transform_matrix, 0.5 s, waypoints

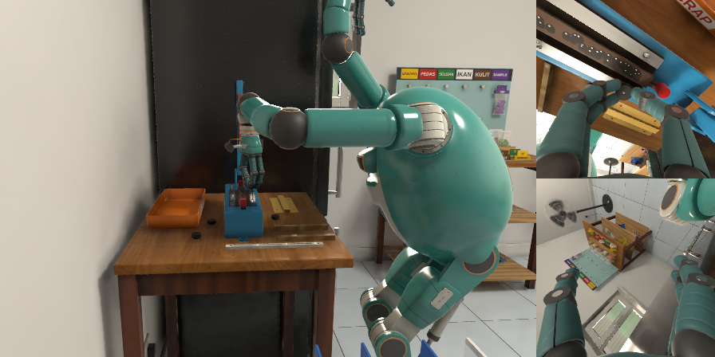R 120 -243 624, -49 -50 -71, 70 26 -66, 126, tips 0 -75 146, 12 74 147, -12 74 147. L 517 47 100, 0 0 -100, 58 -81 0, 14, tips 0 16 145, 12 -15 146, -12 -16 147. Base. Camera 386 1253 381, 6 -97 -21, -100 -7 1
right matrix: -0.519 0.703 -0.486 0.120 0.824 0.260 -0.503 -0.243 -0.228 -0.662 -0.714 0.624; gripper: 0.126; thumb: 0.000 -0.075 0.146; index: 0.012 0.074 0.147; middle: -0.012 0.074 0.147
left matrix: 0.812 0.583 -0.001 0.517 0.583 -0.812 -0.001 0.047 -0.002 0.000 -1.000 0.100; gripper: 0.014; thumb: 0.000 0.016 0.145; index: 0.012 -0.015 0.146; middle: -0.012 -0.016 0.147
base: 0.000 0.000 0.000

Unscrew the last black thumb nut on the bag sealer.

left matrix: -0.250 0.968 0.001 0.517 0.968 0.250 0.000 0.048 0.000 0.001 -1.000 0.100; gripper: 0.000; thumb: 0.000 0.002 0.139; index: 0.012 -0.006 0.143; middle: -0.012 -0.004 0.142
